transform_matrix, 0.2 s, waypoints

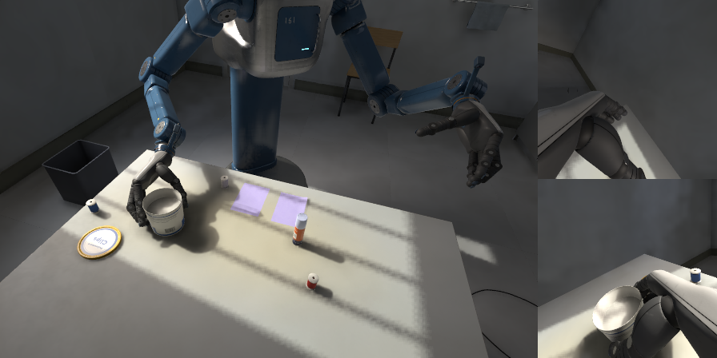R 470 -618 60, 82 12 -56, 14 -99 0, 103, tips 22 10 177, 29 141 179, 6 127 178, -18 130 173, -38 126 155. L 845 28 339, 7 -96 -28, -98 -12 17, 136, tips 21 15 175, 30 -148 177, 6 -149 178, -18 -150 173, -40 -147 146. Camera 1118 -658 717, -64 40 -66, 48 88 6
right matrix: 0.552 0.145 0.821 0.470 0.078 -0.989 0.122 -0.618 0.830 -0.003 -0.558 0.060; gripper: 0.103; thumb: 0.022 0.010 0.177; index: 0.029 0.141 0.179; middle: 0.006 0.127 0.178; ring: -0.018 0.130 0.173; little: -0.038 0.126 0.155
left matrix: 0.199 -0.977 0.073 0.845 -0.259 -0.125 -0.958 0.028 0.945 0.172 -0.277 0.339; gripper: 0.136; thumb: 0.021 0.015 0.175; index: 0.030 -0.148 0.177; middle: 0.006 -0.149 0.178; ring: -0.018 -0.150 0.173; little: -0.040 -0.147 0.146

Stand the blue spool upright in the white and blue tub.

right matrix: 0.552 0.144 0.821 0.472 0.078 -0.990 0.121 -0.610 0.830 -0.003 -0.558 0.066; gripper: 0.084; thumb: 0.023 0.038 0.175; index: 0.029 0.130 0.181; middle: 0.006 0.118 0.177; ring: -0.018 0.132 0.173; little: -0.040 0.133 0.152
left matrix: 0.198 -0.977 0.074 0.845 -0.258 -0.125 -0.958 0.028 0.946 0.171 -0.276 0.339
